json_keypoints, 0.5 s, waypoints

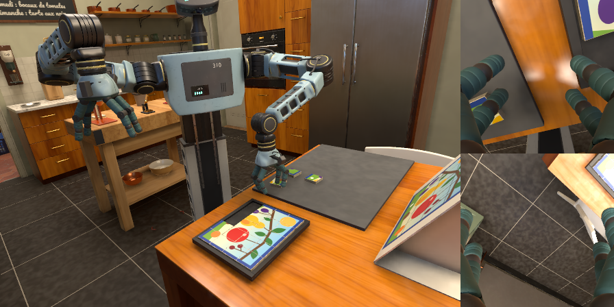R 451 -362 366, -1 0 -100, 43 91 0, 112, tips 19 -66 131, 19 66 131, -19 66 131, -19 -66 131. L 404 96 71, 8 3 -100, 9 -100 -3, 58, tips 19 37 131, 19 -37 131, -19 -37 131, -19 37 131. Base. Camera 1146 -302 526, -88 31 -36, 36 93 -9
{"right": {"points": [452.1, -362.7, 485.6, 423.4, -421.9, 365.5, 479.4, -302.7, 365.6], "thumb": [18.6, -65.9, 131.1], "index": [18.6, 65.7, 131.2], "middle": [-18.6, 65.7, 131.2], "ring": [-18.6, -65.7, 131.2]}, "left": {"points": [394.4, 92.3, 190.6, 407.8, 57.6, 70.1, 400.9, 135.2, 72.1], "thumb": [18.7, 37.0, 130.8], "index": [18.6, -37.1, 131.1], "middle": [-18.6, -37.5, 131.0], "ring": [-18.6, 37.2, 131.1]}, "base": [0.0, 0.0, 0.000]}

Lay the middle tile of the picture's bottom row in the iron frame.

{"right": {"points": [452.1, -362.4, 485.7, 423.4, -421.7, 365.7, 479.4, -302.5, 365.7]}, "left": {"points": [364.8, 123.6, 191.3, 341.9, 100.7, 69.4, 400.5, 152.1, 73.7], "thumb": [18.7, 37.3, 130.8], "index": [18.6, -37.3, 131.1], "middle": [-18.6, -37.1, 131.0], "ring": [-18.6, 37.5, 131.1]}, "base": [0.1, 0.0, 0.000]}
